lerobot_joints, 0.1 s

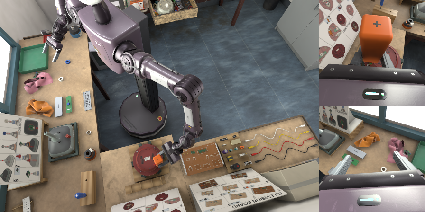R joints 17 124 -89 132 37 -3 -97, 346 -438 305, 82 7 -57, 9 -100 0, 110. L joints 27 107 -112 91 53 26 -91, 274 582 224, 80 -21 -57, -25 -97 0, 42. Torso joints 853. Base. Camera 339 710 1255, -26 -33 -91, -73 69 -3
{"right_j1.pos": 17.2, "right_j2.pos": 124.0, "right_j3.pos": -88.8, "right_j4.pos": 132.3, "right_j5.pos": 36.8, "right_j6.pos": -3.0, "right_j7.pos": -97.4, "right_grip.pos": 100, "left_j1.pos": 26.7, "left_j2.pos": 106.9, "left_j3.pos": -112.5, "left_j4.pos": 91.3, "left_j5.pos": 52.6, "left_j6.pos": 26.1, "left_j7.pos": -90.8, "left_grip.pos": 38, "t1.pos": 853.3, "forward.pos": 0.0, "left.pos": 0.0, "turn_left.pos": 0.0}

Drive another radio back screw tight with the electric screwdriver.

{"right_j1.pos": 17.2, "right_j2.pos": 123.9, "right_j3.pos": -88.8, "right_j4.pos": 132.3, "right_j5.pos": 36.8, "right_j6.pos": -3.0, "right_j7.pos": -97.4, "right_grip.pos": 100, "left_j1.pos": 27.4, "left_j2.pos": 104.6, "left_j3.pos": -112.9, "left_j4.pos": 88.5, "left_j5.pos": 53.0, "left_j6.pos": 25.8, "left_j7.pos": -89.8, "left_grip.pos": 29, "t1.pos": 853.3, "forward.pos": 0.0, "left.pos": 0.0, "turn_left.pos": 0.0}
